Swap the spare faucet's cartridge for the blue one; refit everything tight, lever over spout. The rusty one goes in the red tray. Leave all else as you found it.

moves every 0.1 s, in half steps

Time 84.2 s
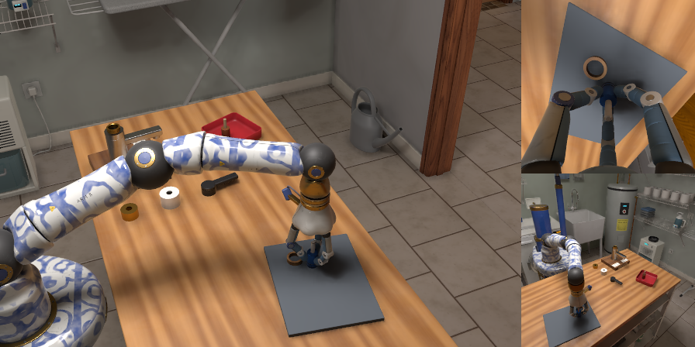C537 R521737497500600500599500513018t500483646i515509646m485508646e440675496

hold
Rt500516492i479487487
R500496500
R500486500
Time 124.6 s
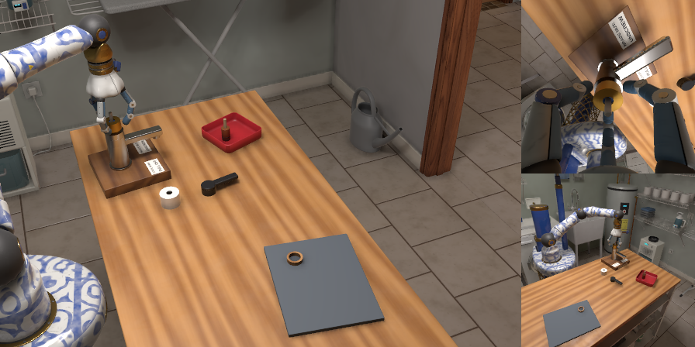C537 R397708590500600500585500447051t500466646i529517646m471517646e345657530

R500498500501384501500
R500498500501384501500
R501498499500384500500
R500500500500384500500
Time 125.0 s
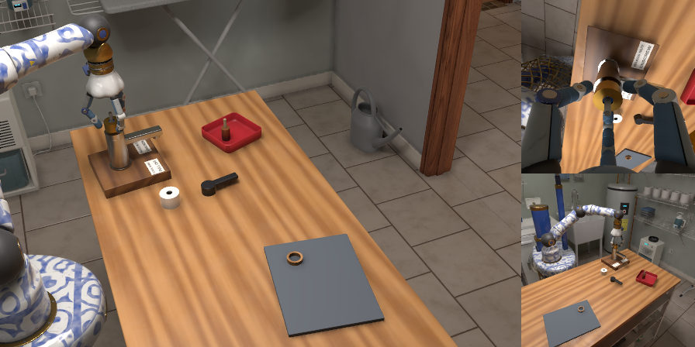C537 R398708590500600500596500527051t500466646i529517646m471517646e348653527

R499500499501384501500
R501498499501384501500
R501498499500384503500
R500500500500384503500
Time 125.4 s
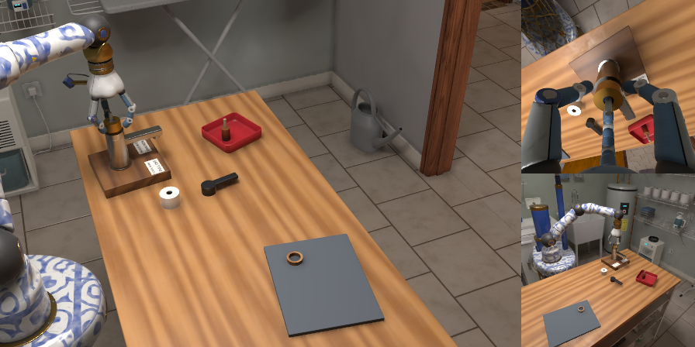C537 R397708590500600500544500590051t500466646i529517646m471517646e351648525

R500500500501384501500
R500498500501384501500
R499498499500384500500
R500500500501384501500
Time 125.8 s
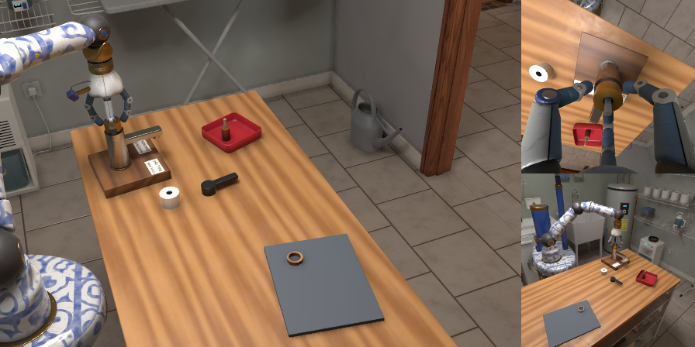C537 R397707590500600500463500593051t500466646i529517646m471517646e354645522

R501500499501384501500
R501498499500384503500
R500498500500384500500e504498498
R500500500501384501500
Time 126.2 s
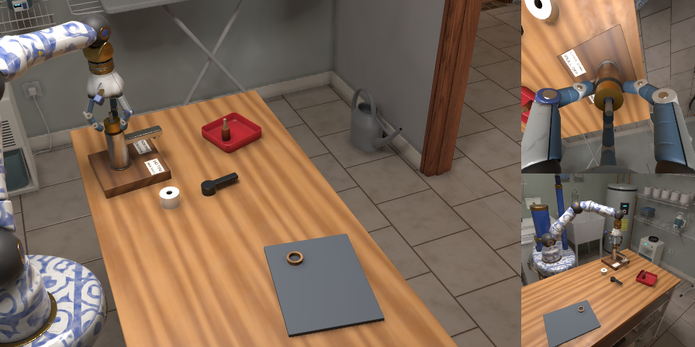C537 R398707590500600500406500535051t500466646i529517646m471517646e357642521

R500500500501384501500e496504502
R501498499501386501500
R499500499500384500500
R500498500501392501500
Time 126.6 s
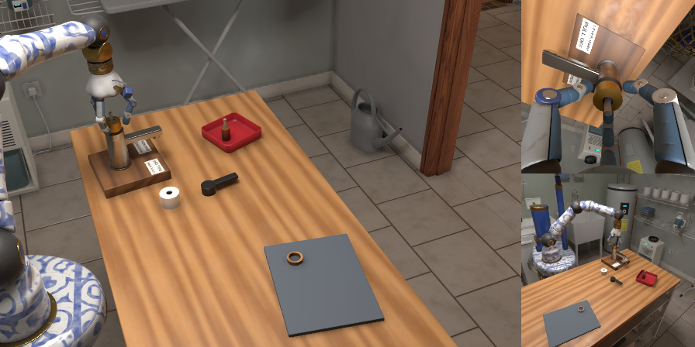C537 R398707590500600500411500455051t500466646i529517646m471517646e358642520

R501500499500430503500
R500500500500472500500
hold
Rt500502500i498499500m502499500
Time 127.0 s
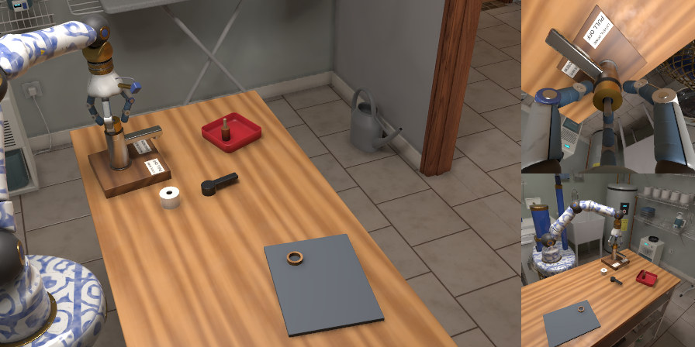C537 R397707590500600500422500437051t500466646i529517646m471517646e359641519

Rt500504500i496498500m504497500
hold
Rt500504500i496498500m504497500
Rt500504500i496498500m504498500
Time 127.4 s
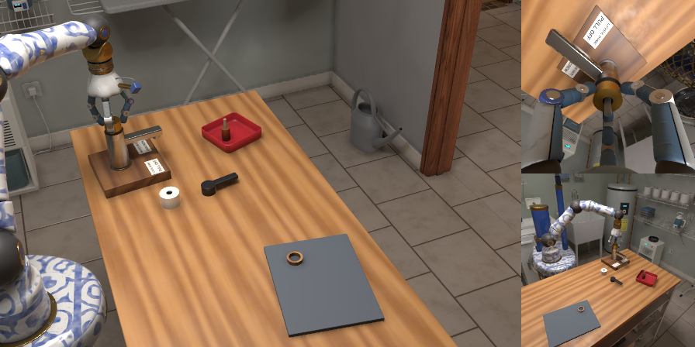C537 R398707590500600500422500437042t500471646i525514646m475514647e359641519

Rt500504500i496498500m501500500
Rt500499500i499499500
Rt500505498i493496497m508495497
Rt500510496i487492494m515491494
Rt500513495i484491492m518489492
R500498500500508500500t500514495i483490492m519489491
R500498500500546500500t500515494i481489491m520488490
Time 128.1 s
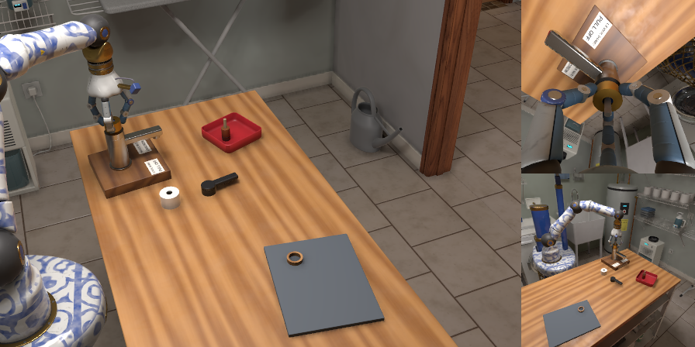C537 R397708590500600500419500442037t500473646i523513646m477514646e359641519

R500498500499588499500
R501498499499612499500
R501498499499616499500m519487490
R501498499500616497500
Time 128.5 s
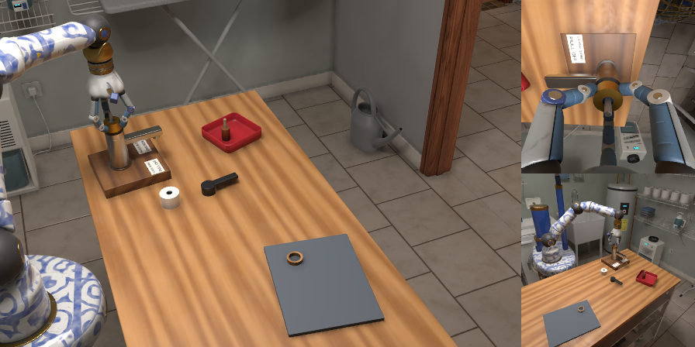C537 R397708590500600500401500516037t500474646i523513646m477514646e355644522

R501498499500616497500
R501498499499616499500
R501498499499616499500
R501498499499616499500
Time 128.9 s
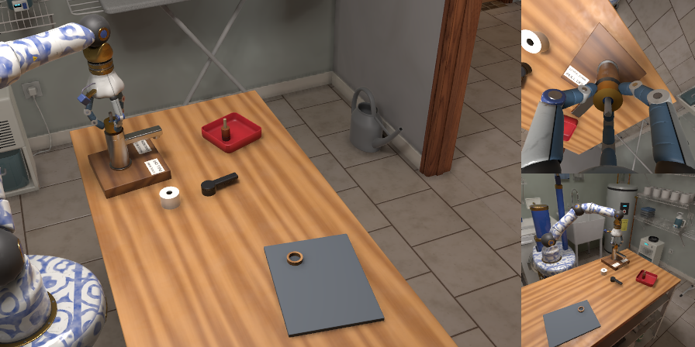C537 R397708591500600500445500583037t500473646i523512646m478514646e351648524

R501498499499616499500i480491490m518486490
R501498499499616499500
R501498499499616499500
R501498499499616499500
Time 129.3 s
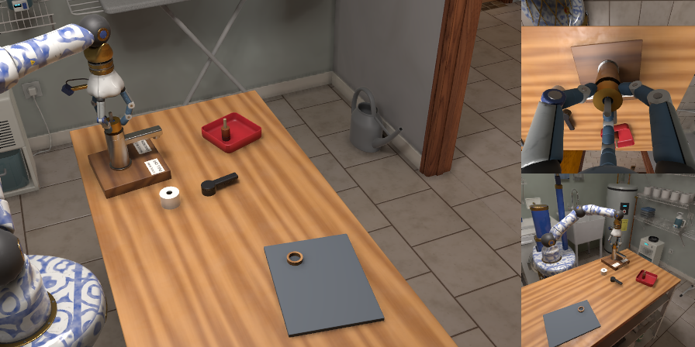C537 R397708591500600500524500597037t500473646i523512646m477514646e348652527

R501498499499616499500
R501498499500618497500
R501498499500618497500
R501498499499616499500
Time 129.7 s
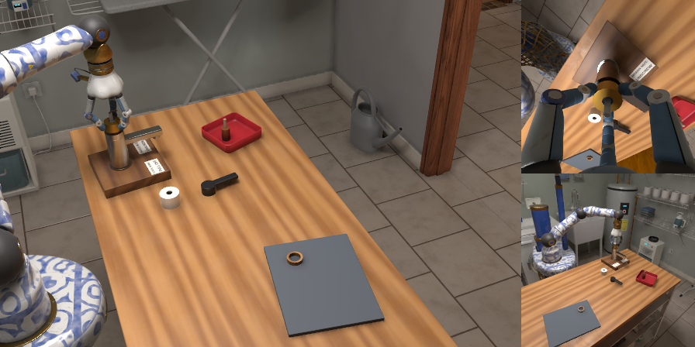C537 R397708591500600500589500547037t500473646i522512646m477513646e346657529

R501498499500616500500
R501498499499616499500
R500498497499616499500
R500498500499616499500
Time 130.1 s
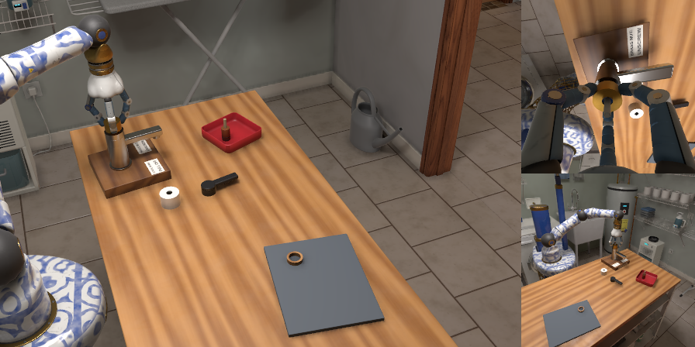C537 R398708590500600500594500466037t500473646i522512645m477513646e344661532

R500498500500616500500i480492491m518486491
R500498500499616499500e500506503
R500498500499616499500
R499498499499616499500e499504501
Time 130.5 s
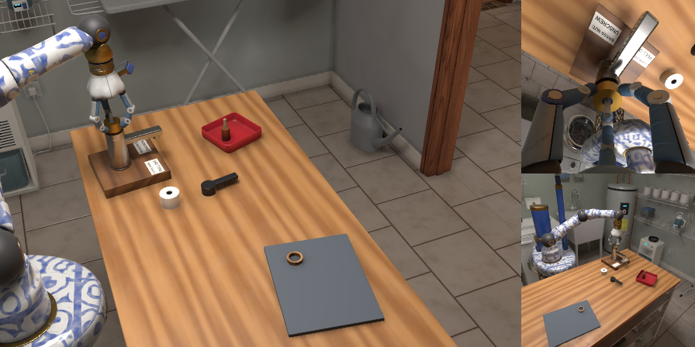C537 R398708590500600500538500408037t500473646i521513645m476513646e344663533

R499498499499616499500e499498499
R500498500499616499500
R500498500500610497500
R499498501501570499500
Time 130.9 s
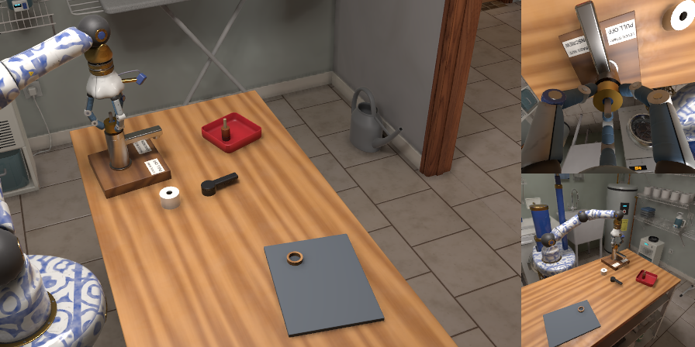C537 R397708590500600500462500407037t500474646i522513646m476513646e343664533

R500498500500528500500
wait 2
Rt500511496i486493494m515490493
Rt500504499i495497498m505496498
Rt500499500i501500500m499500500
Rt500499500i501501500m499500500
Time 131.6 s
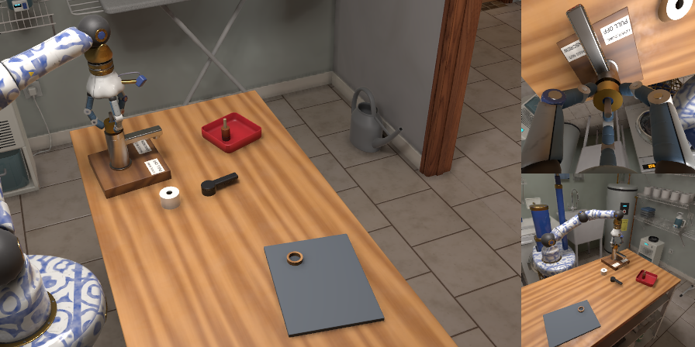C537 R397708590500600500457500410040t500472646i524514646m475514647e343665534

Rt500498500i501501500m498500500
Rt500498500i501501500m498501500
R500500500t500496500i503502500m497502500
Rt500498500
Rt500498500i503502500m498502500
Rt500499500i502501500
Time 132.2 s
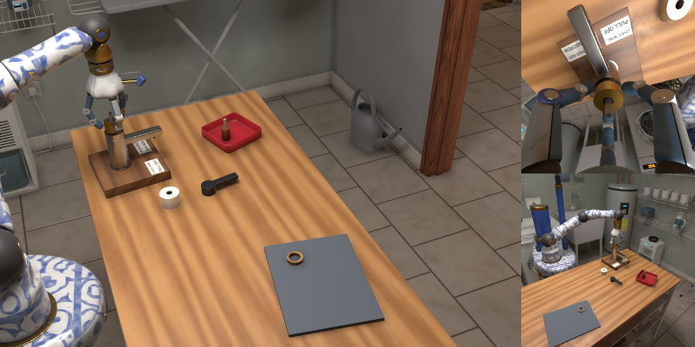C537 R397708590500600500457500410048t500469646i527516646m472516647e344665534

R500500500500492500500t500498500i502501500
R499498499500454500500
R499498499501412501500
R499498499501388501500
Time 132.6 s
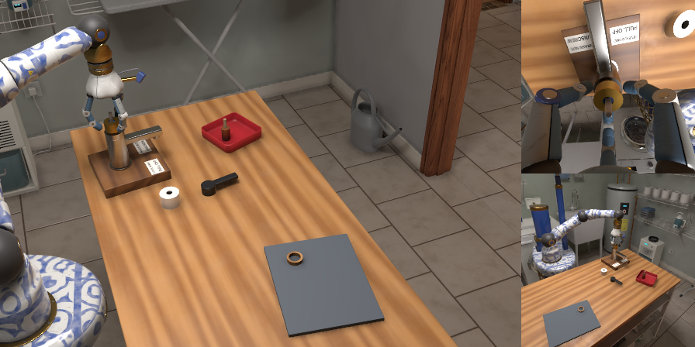C537 R397708590500600500487500401051t500467646i529517646m471517647e344663533

R500498497501384501500
R500498497500384500500
R499498499500392500500
R499498499500430500500
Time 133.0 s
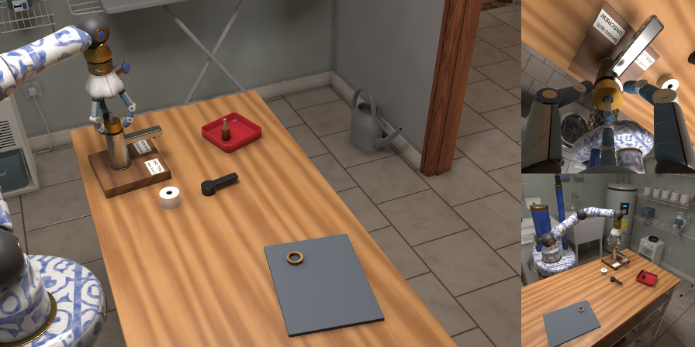C537 R397708590500600500564500423051t500467646i529517646m471517647e344658530

R500500500501472501500
hold
Rt500502501i499499501m503498500
Rt500504501i497497501m505497500
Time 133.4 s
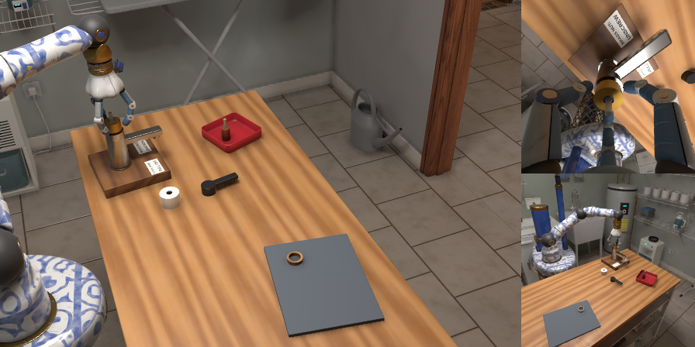C537 R397708590500600501573500431051t500467646i529517646m472517647e345658530

Ri496497500
Rt500506500i495497500m505497500
Rt500506500i495497500m505497500
Rt500506500i498499500m505497500
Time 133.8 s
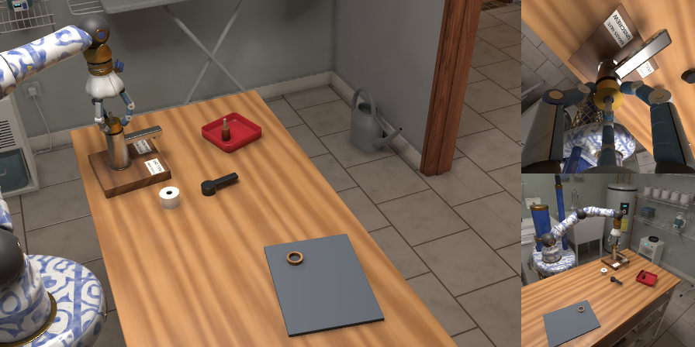C537 R397708590500600501573500431039t500473647i525514647m477514647e345658530

Rt500504498i495497498m505497498
Rt500512495i484491493m515491493
Rt500516492i478488489m520488489
Rt500516493i479488490
R500498500500506500500i480489490
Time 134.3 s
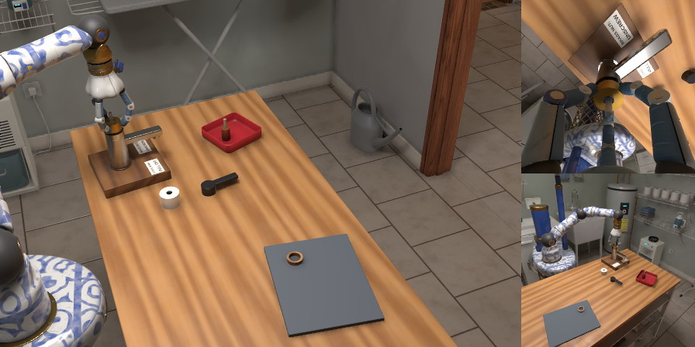C537 R397708590500600500572500431036t500474646i524513646m479513646e345658530

R501498499499530499500t500517493i478487489m521487489
R501498499499554499500t500519491i475486486m523486486
R501498499500544500500t500518492i476488488m521487488
Rt500519492i474487487m523485487
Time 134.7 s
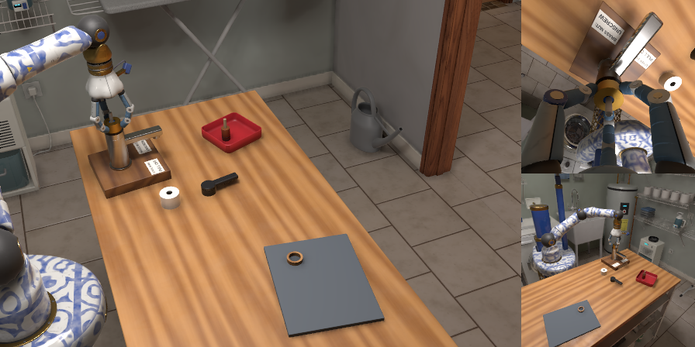C537 R397708590500600500551500414036t500474646i524513646m479513646e344659531

Rt500521490i472486484m525484484
hold
R501498499500504500500
R501498499500518500500i472486485m524483485
R500498500499532499500
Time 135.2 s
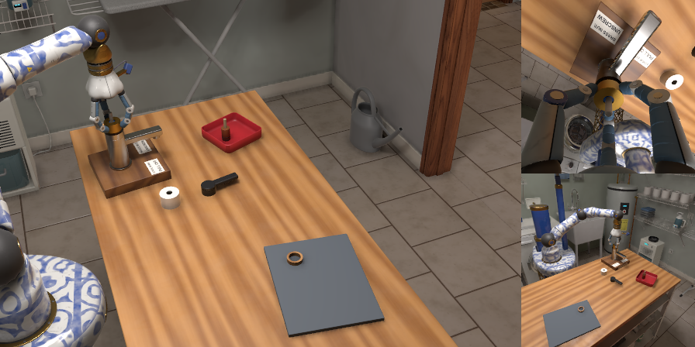C537 R397708590500600500547501412035t500475646i524512646m479513646e344659531

R500498500499540499500
R501498499500540500500
R501498499500526500500
Ri471488485
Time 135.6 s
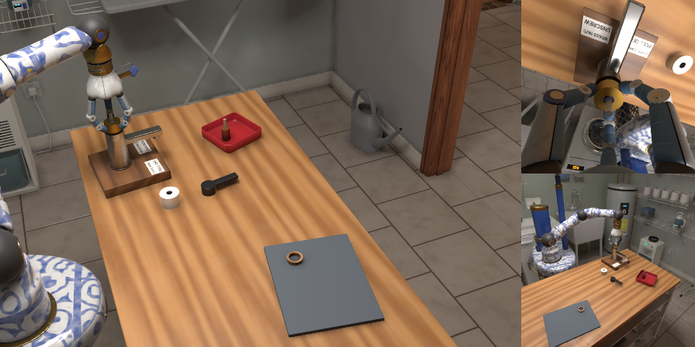C537 R397708590500600500525500403036t500474646i525511646m480514646e344661531

hold
Ri470490485m522481485
Rt500516493i477491490m518486490
Rt500506498i492497497m506495497
Rt500499500i501500500m500501500
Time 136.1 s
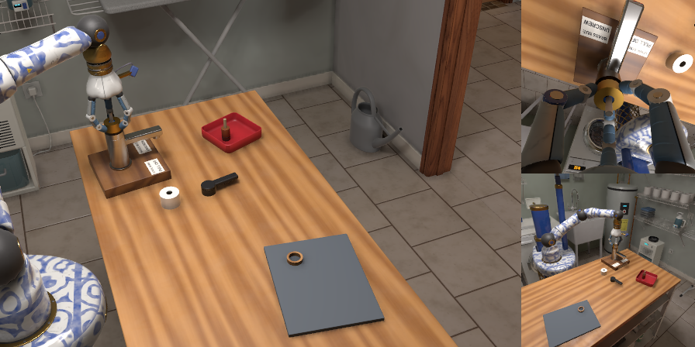C537 R397708590500600500525500403036t500474646i525512647m480514646e344661531

Rt500499500m499501500
R503500500t500498500i501501500m499501500
Rt500498500i501501500m498501500
Rt500496500i503503500m495502500
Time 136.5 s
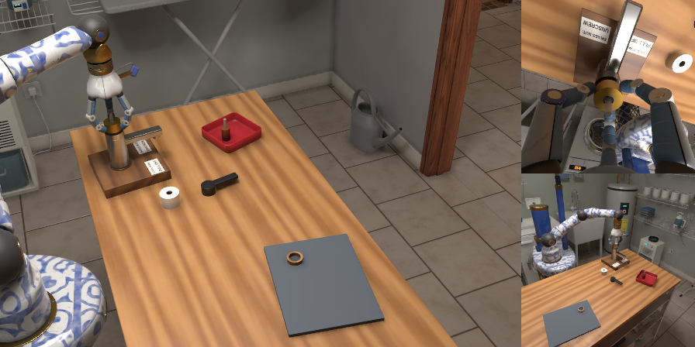C537 R397708590500600500524500403042t500471647i527512647m478516647e344661531

Rt500496500i502503500m493502500
Ri501503500m495501500
Rt500499500m497500500
R500496500500498500500t500498500i501502500m497500500
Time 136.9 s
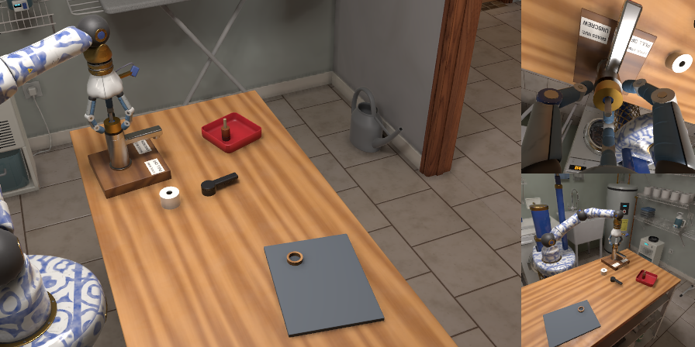C537 R397708590500600500524500403050t500467647i529516647m472517647e344661531

R500486500500484500500t500492500i506505500m493503500
R500470500500470500500
R500448500501462501500i505503500
R501434499501460501500
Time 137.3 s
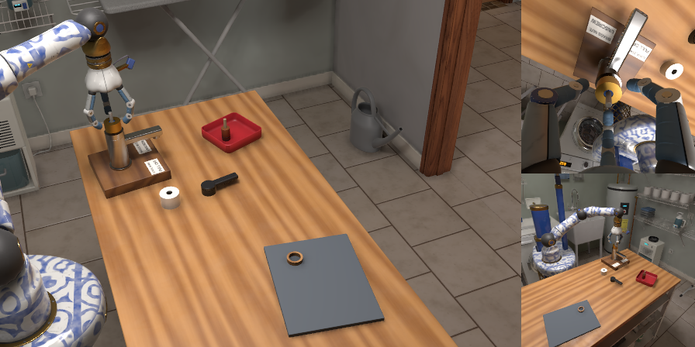C537 R397702590500600500541500409064t500460647i534520647m466520647e346658530

R508438491500460500500
R520454481500460500500
R541478464499460501500
R560498446499462501500
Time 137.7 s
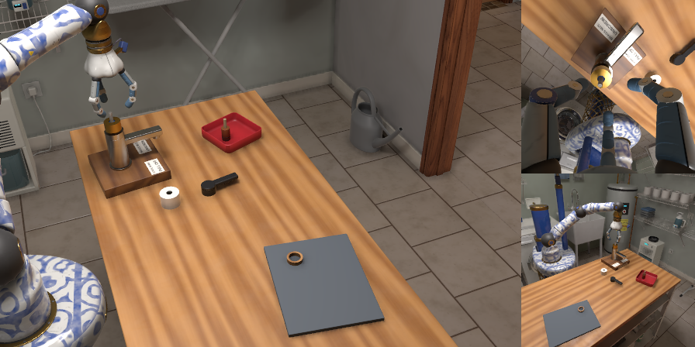C537 R402692586500600500565500424065t500459647i535520647m465520647e350652528

R574508435500462500500
R580512427501460501500
R584516423500460500500
R583524424500460500500
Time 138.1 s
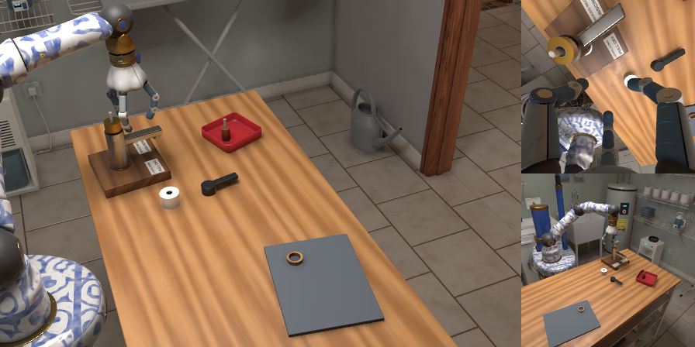C537 R418695572499600500584501445065t500459647i535520647m465520647e354647524

R578540430500460500500
R568560438499460499500
R552582452500462497500
R535596467501462499500
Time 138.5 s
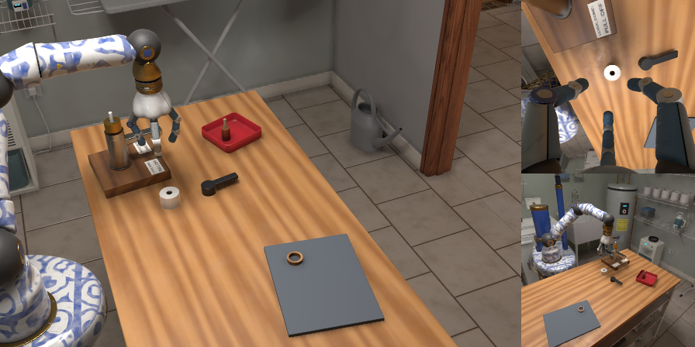C537 R432707559499600500596501471065t500459647i535520647m465520647e360645524

R518602484500460500500
R507598493499460499500
R500584497500460497500
R499566499501462499500
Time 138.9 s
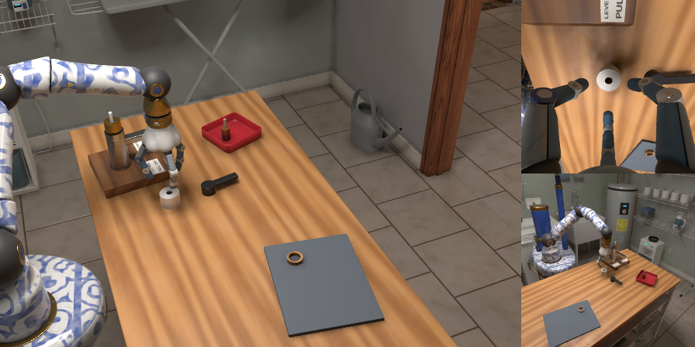C537 R435727557500600500600500500065t500459647i535520647m465520647e362648527

R500546500501462501500
R500530500500462500500
R500514500501476499500
hold
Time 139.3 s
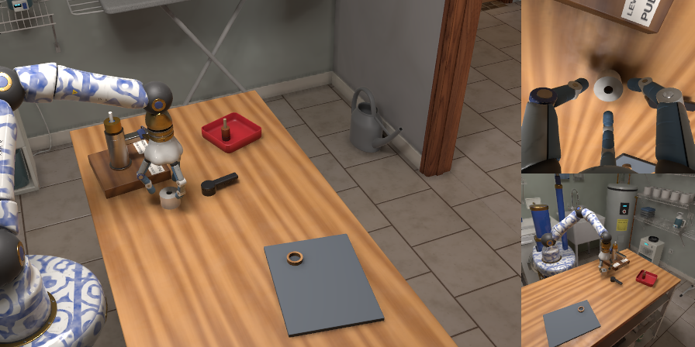C537 R435735557500600500597500524065t500459647i535520647m465520647e363649527

hold
hold
R501510501t500501500i499499500m501499500
R501522501t500507499i491495498m509495498
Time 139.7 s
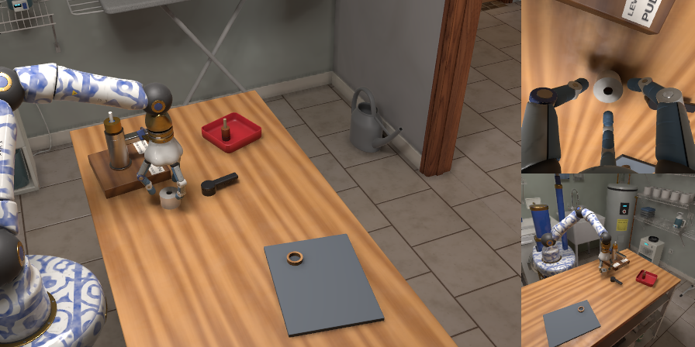C537 R435736557500600500597500524064t500460647i535520647m466520647e363649527

R501530501t500502500i498499500m502499500
R500532500t500506499i493496499m507496499
R500528500t500500501i502501501m498501501
R500520500
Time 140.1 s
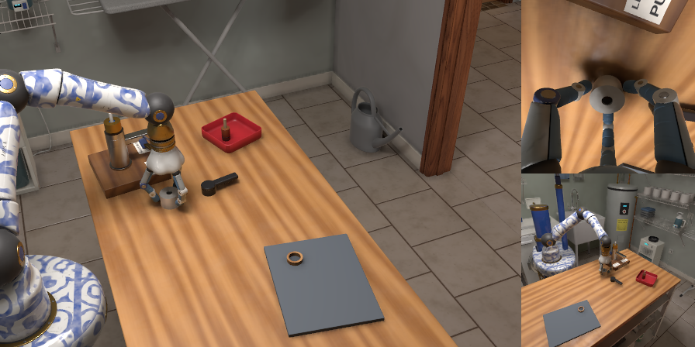C537 R435742558500600500597500524054t500464647i530517646m470517646e364652530

Rt500498500
R500502500i501501500
hold
Rt500505500i495497500m505497500
Rt500504500
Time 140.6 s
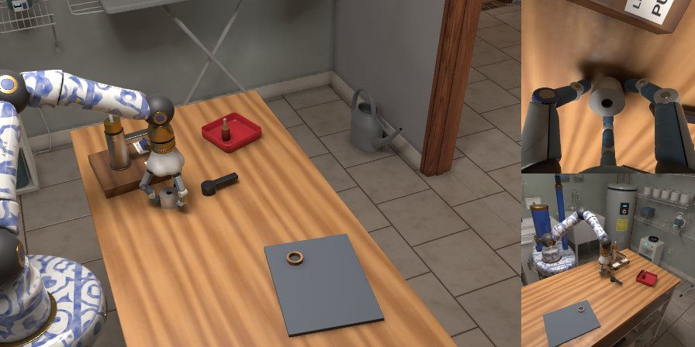C537 R435743558500600500597500524056t500464646i531518647m469518647e364652530

Rt500504500
Rt500505500i495497500m505497500
Ri495497500m505497500
Rt500501500i498499499m501499499
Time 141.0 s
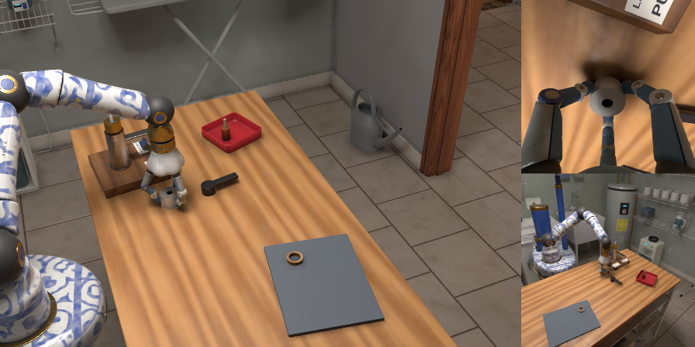C537 R435743558500600500597500524046t500468647i526515647m474515647e364652530

Rt500508497i488493495m512493495
Rt500518493i477487488m523487488
Rt500524489i470483483m530483483
Rt500523490i471483484
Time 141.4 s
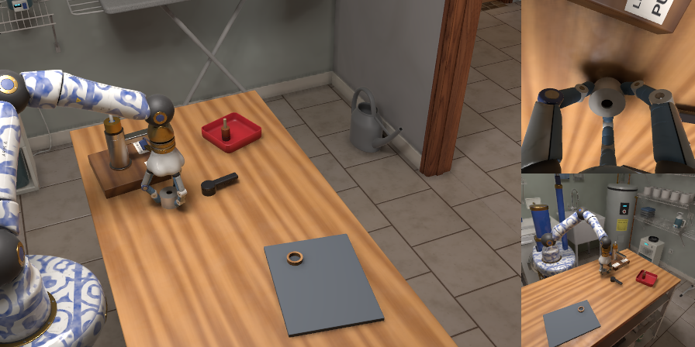C537 R435743558500600500597500524042t500470646i524515646m475514646e364652530

Ri472483484
hold
hold
R500486500
R500470500
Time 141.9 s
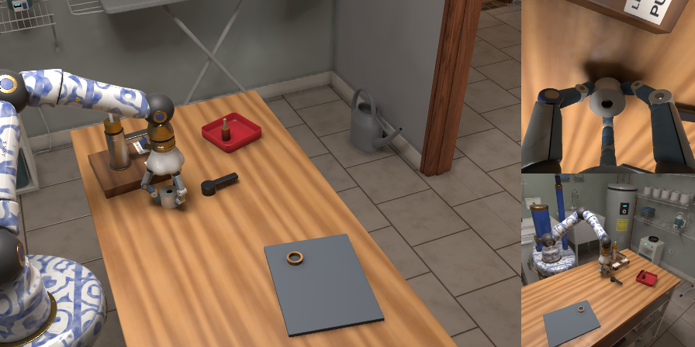C537 R435741558500600500597500524042t500470646i524514646m475514646e364652530

R500446500
R499426501499498501500
R496406504499490501500
R490396507500482500500
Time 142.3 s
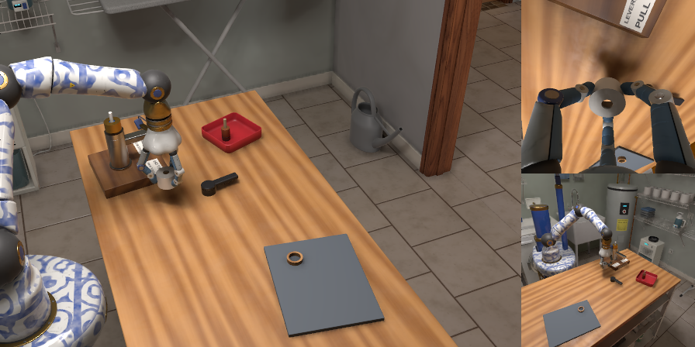C537 R434725558500600500596500528042t500470646i524514646m475514646e363647525

R485392513500478500500
R478394521499476501500
R469402528499476501500
R456410539500476500500
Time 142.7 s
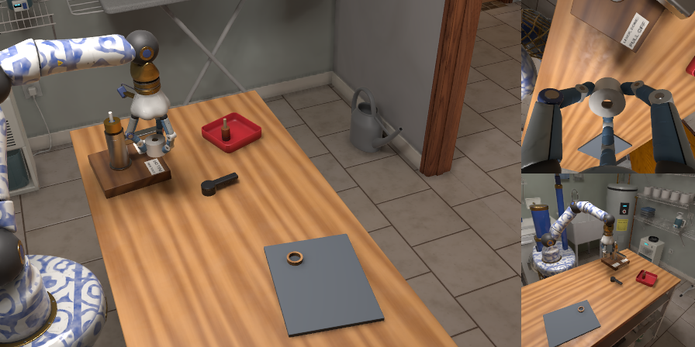C537 R429704563500600500590500544042t500470646i524514646m475514646e362640519

R444422549500476500500
R435436559499476501500
R428458567499478501500
R422476570500478503500
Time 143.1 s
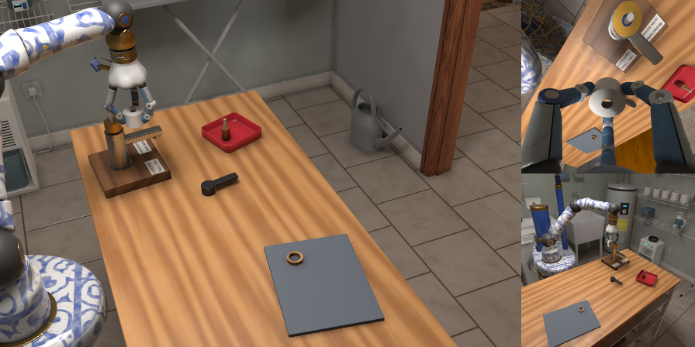C537 R415692575500600499582500558042t500470646i524514646m475514646e359639518

R424490568501476501500
R429500562501476501500
R441504552501478501500
R454504542501478501500
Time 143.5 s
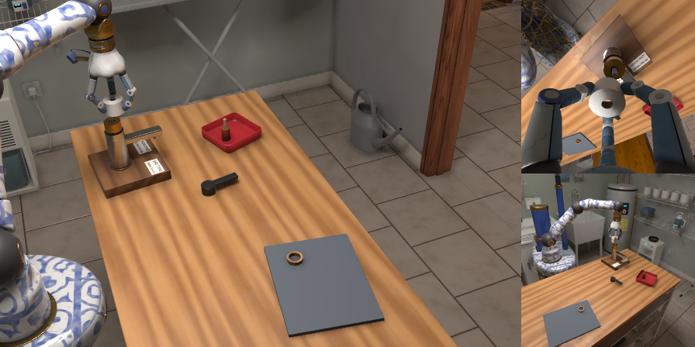C537 R401691587500600500571500570042t500470646i524514646m475514646e356643521

R469502528501476501500
R478502518501478501500
R490500507500486500500
hold
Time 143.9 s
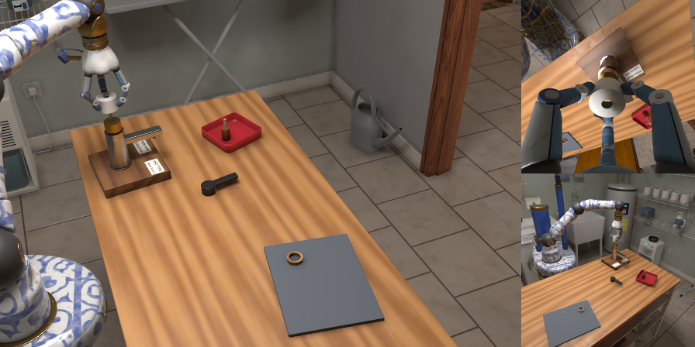C537 R397692590501600500561500579042t500470646i524514646m475514646e356645523

hold
R501510501t500526488i469480480m533482480
R501522501501502501500t500532483i462476472m540479472
R501532501t500533482i461476470m540478470
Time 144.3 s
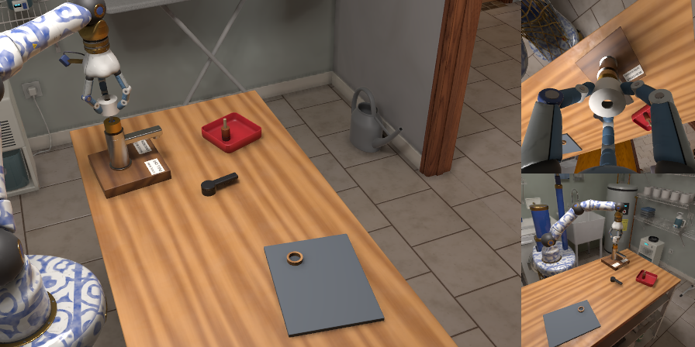C537 R397695591500600500562500579042t500470645i525514646m476515646e355645523

R500536500
R500538500
R500540497
R500538497
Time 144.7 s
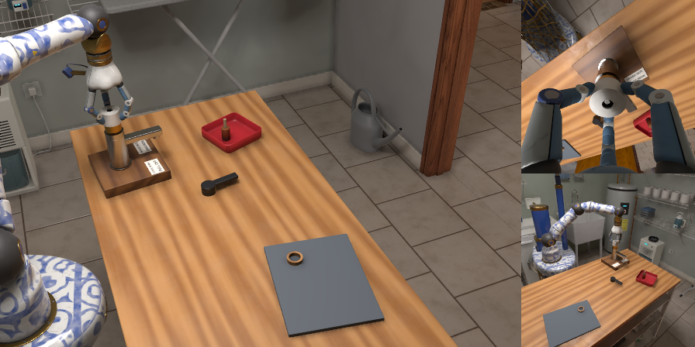C537 R397703591500600500562500579041t500471645i525514646m476515646e353646524

R500536500
R500530500
R501524499
R500518500
